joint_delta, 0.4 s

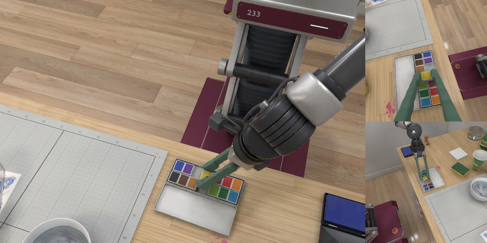R joints -40 72 -51 96 41 38 71, 575 -45 37, -2 -43 -90, -100 3 1, 27. Torso joints 227. Camera 957 26 729, -58 -19 -79, -32 95 0

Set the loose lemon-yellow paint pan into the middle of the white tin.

R506511515500510479497496
